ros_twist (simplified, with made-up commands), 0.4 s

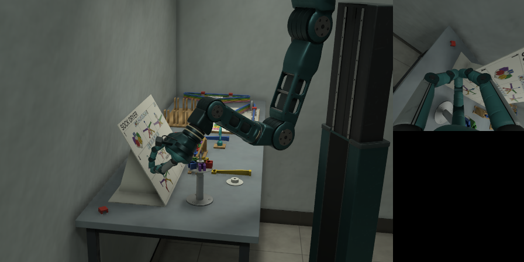R 563 25 1005, 56 -49 -67, -32 -87 37, 0, tips 0 -8 152, 7 4 153, -7 4 153. Base. Camera 808 1289 1528, -27 -91 -30, -96 28 1

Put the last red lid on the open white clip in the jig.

twist: {linear: {x: 0.000, y: 0.000, z: -0.102}, angular: {x: 0.00, y: 0.00, z: 0.00}}
gripper: {position: 0.000}
thumb: {thumb_x: 0.000, thumb_y: 0.000, thumb_z: 0.000}
index: {index_x: 0.000, index_y: 0.000, index_z: 0.000}
middle: {middle_x: 0.000, middle_y: 0.000, middle_z: 0.000}
cmd_vel: {linear: {x: 0.000, y: 0.000}, angular: {z: 0.000}}
